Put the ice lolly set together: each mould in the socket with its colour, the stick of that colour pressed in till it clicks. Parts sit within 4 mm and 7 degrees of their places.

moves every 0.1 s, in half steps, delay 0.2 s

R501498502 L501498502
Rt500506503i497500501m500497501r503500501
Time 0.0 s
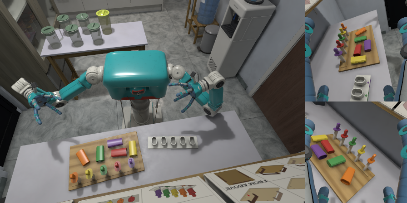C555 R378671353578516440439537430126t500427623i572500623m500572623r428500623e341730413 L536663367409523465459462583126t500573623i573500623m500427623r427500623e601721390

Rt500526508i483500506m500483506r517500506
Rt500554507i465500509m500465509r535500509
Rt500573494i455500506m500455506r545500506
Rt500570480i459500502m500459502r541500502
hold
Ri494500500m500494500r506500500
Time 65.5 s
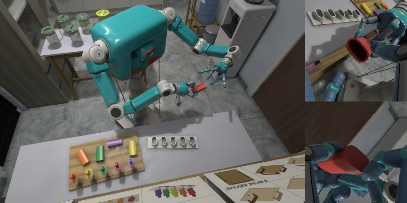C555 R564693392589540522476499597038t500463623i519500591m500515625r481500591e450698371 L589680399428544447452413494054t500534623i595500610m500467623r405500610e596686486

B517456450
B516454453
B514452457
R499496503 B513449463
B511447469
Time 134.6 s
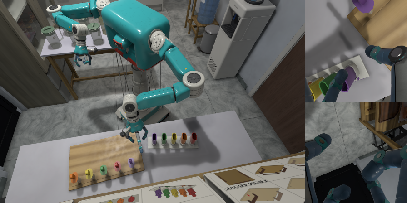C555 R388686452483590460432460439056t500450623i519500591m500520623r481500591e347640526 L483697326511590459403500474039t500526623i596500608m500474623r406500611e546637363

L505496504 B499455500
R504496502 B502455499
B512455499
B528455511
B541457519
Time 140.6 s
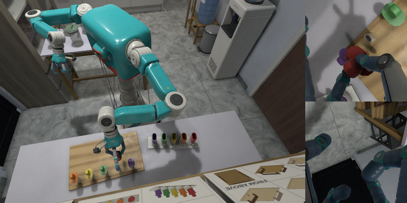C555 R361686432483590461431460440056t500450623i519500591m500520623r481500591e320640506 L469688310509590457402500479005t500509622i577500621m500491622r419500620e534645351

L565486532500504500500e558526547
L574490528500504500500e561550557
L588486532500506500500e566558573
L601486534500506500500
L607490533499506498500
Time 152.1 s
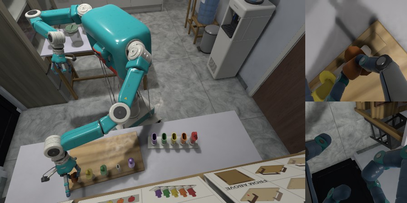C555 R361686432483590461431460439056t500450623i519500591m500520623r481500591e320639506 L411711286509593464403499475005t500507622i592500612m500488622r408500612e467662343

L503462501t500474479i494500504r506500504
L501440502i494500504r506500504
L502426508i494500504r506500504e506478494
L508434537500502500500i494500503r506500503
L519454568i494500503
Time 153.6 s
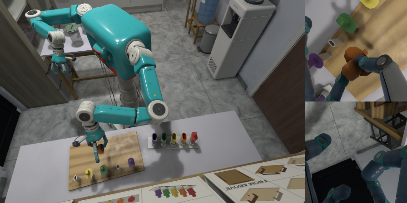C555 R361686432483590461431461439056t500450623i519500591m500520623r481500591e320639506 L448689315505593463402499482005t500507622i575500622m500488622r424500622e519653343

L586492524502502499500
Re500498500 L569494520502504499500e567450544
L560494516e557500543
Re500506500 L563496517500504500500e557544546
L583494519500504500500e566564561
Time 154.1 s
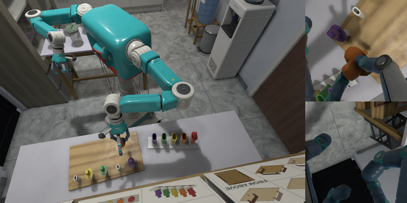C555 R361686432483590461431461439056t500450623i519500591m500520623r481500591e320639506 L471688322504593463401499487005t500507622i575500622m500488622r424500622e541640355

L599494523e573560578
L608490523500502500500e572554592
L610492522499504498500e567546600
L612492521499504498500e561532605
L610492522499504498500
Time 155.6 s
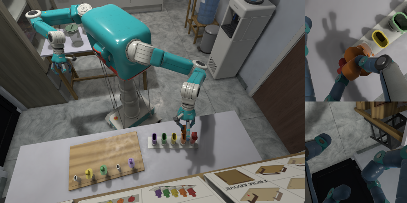C555 R361686432483590461431460440056t500450623i519500591m500520623r481500591e320640506 L547687338500593463400499498005t500507622i575500622m500488622r424500622e568668421

hold
hold
hold
L500498500
hold
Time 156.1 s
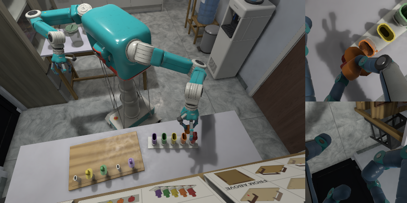C555 R361686432483590461431460440056t500450623i519500591m500520623r481500591e320640506 L549688338500593463400499498005t500507622i575500622m500488622r424500622e568668422

L499500498
hold
hold
hold
L500510500501502497500
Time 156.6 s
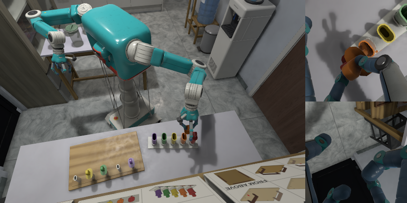C555 R361686432483590461431460440056t500450623i519500591m500520623r481500591e320640506 L549688338500593463400499498005t500507622i575500622m500488622r424500622e568668421

L499524498500502493500
L497538499501502490500
L497546499502502492500
L500550500
L500548500
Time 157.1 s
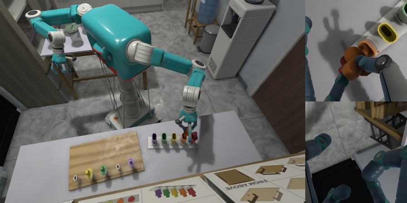C555 R361686432483590461431460440056t500450623i519500591m500520623r481500591e320640506 L549696337505593464400505500005t500507622i575500622m500488622r424500622e568670422

L500542500
L501538502
L501538502
L501534502
L500526500
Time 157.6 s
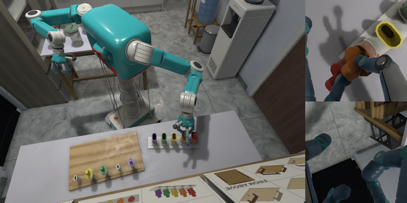C555 R361686433483590461431460440056t500450623i519500591m500520623r481500591e320640506 L549706337505593464400506500005t500507622i575500622m500488622r424500622e565674425

L500520500e492516502
L503516501502500499500
Lt500476480r501500500
Lt500475479
hold
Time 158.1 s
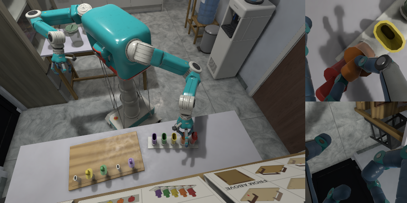C555 R361686433483590461431460440056t500450623i519500591m500520623r481500591e320640506 L549709337506593463400507500005t500506621i575500622m500488622r424500622e565676425

L502512499
L502502499
L502490499
L502480499
L501474502
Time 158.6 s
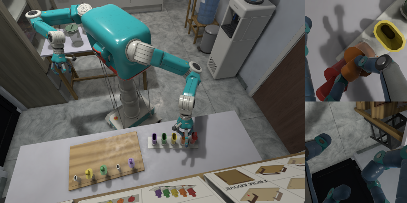C555 R361686432483590461431460440056t500450623i519500591m500520623r481500591e320640506 L549708337506593464400506500005t500506621i575500622m500488622r425500622e565676425

hold
L500492500
hold
hold
hold
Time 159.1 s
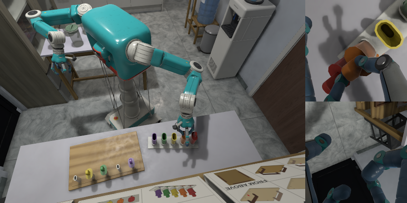C555 R361686432483590461431460440056t500450623i519500591m500520623r481500591e320640506 L549705337506593464400506500005t500506621i575500622m500488622r425500622e566674424

L500508500
L500516500
L501516502
L501512502
hold
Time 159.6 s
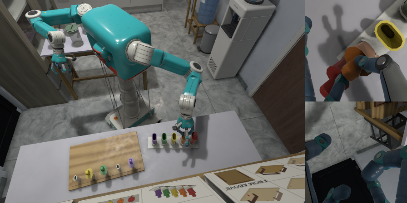C555 R361686432483590461431460440056t500450623i519500591m500520623r481500591e320640506 L549708337506593464400506500005t500506621i575500622m500488622r425500622e565675424

L500502500
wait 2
L500500500t500480485m500530477
Lt500493496m500512494
Lt500501500m500499500
L503498501t500502500m500498500
L503486501t500503500m500497500
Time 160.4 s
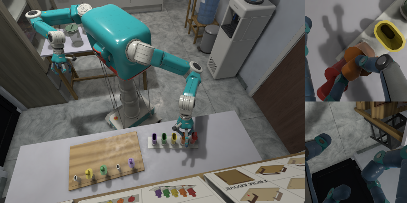C555 R361686433483590461431460440056t500450623i519500591m500520623r481500591e320640506 L549708337506593464400506500009t500508622i575500622m500486623r425500622e565675425

L500472500t500503500m500497500
L488456495t500515500i509500495m500488500r490500495
L472446491500498500500t500515501i512500494m500490501r488500494
L445452481501496502500i515500491r486500492e502494443
L417466472501494502500r488500492
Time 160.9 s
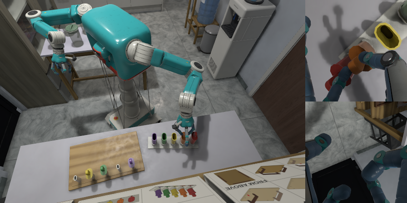C555 R361686433483590461431460440056t500450623i519500591m500520623r481500591e320640506 L545699336506593464400506499033t500523623i584500617m500476623r416500617e567672421

L402478467501494502500i509500494m500498500r491500493
L398484467501494502500t500501500r494500495
L399486469501494502500i505500496e487470401
L399488469501494502500r497500497e484456401
L398492467501494502500e477444397
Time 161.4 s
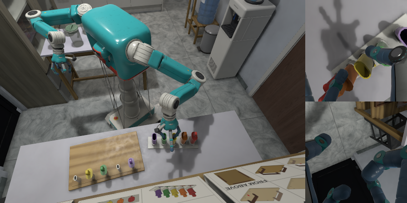C555 R361686432483590461431460440056t500450623i519500591m500520623r481500591e320640506 L518694327507593465400505493039t500526623i595500609m500474623r406500610e564669397

L398494467502494503500e464448398
L398494467502494503500
L396494468r497500497
L398494467499496503500
L399494469499494503500
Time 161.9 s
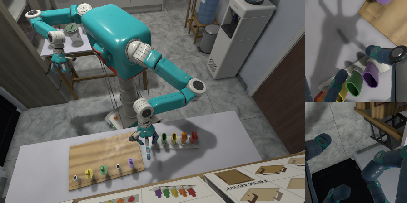C555 R361686432483590461431460440056t500450623i519500591m500520623r481500591e320640506 L490693318507594466401504489039t500526623i596500608m500474623r406500610e553656369

L405496472501494502500e425458426
L412498472502496503500e425482439
L411498471500496504500e418512446
L402498471500496504500e405532449
L396498468499496503500
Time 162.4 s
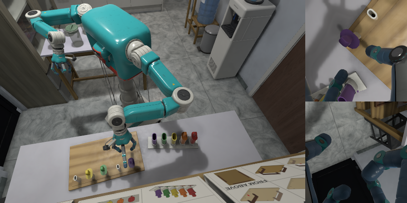C555 R361686432483590461431460440056t500450623i519500591m500520623r481500591e320640506 L468693311508594467401502483039t500526623i596500608m500474623r406500610e533650350

L393498467501496502500
L394500469501496502500e387524469
L395500471499496503500e394508476
L400502470498494501500e396504484
L405506472498494501500
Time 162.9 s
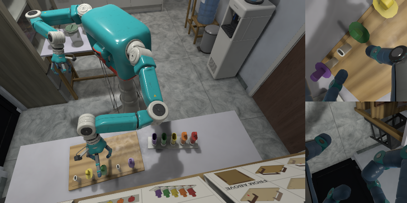C555 R361686432483590461431460440056t500450623i519500591m500520623r481500591e320640506 L437694301508595469402501478039t500526623i596500608m500474623r406500610e503658340

L424510477499496503500
L452514484
L477512492
L493504500498500501500
hold
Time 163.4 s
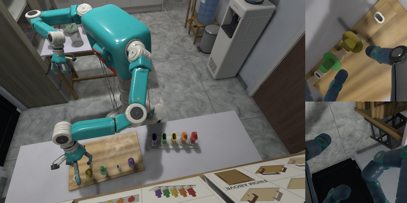C555 R361686432483590461431460440056t500450623i519500591m500520623r481500591e320640506 L423697296508595469403500475039t500526623i596500608m500474623r406500610e485659339

hold
L503496501
hold
hold
L504496502
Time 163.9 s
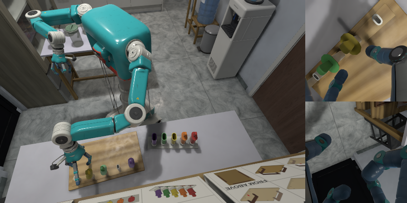C555 R361686432483590461431460439056t500450623i519500591m500520623r481500591e320640506 L423698296508595469403500475039t500526623i596500608m500474623r406500610e485659339

hold
L503496501
hold
hold
L509506495t500495500m500505500r498500498
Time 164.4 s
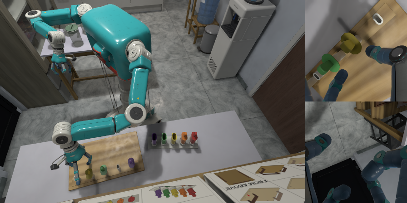C555 R361686432483590461431460440056t500450623i519500591m500520623r481500591e320640506 L423697296508595469403500475039t500526623i596500608m500474623r406500610e485659339

L517518485
L521532481m500505500
L518538480t500495500m500505500
L512536484m500505500
L505532488498502501500t500495500m500505500
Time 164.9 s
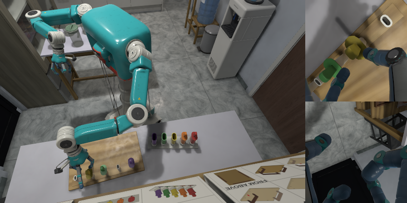C555 R361686432483590461431460440056t500450623i519500591m500520623r481500591e320640506 L427705292508595469403500475026t500520623i596500608m500480623r406500611e487661340

L502524492t500495500m500505500
L504516495t500495500m500505500
Lt500495500m500505500
Lt500495500m500506500
Lt500495500m500506500
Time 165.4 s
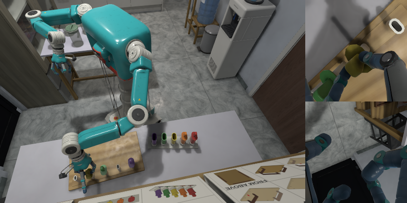C555 R361686432483590461431460440056t500450623i519500591m500520623r481500591e320640506 L427710290508595468403500476012t500512623i596500608m500487624r406500611e487663340

Lt500497500m500504500
L500498500t500489493i498500502m500517489r499500499
Lt500479484i495500504m500531475r501500501
Lt500472476m500538462r504500503
L501496502t500473478i495500504m500536465r505500504
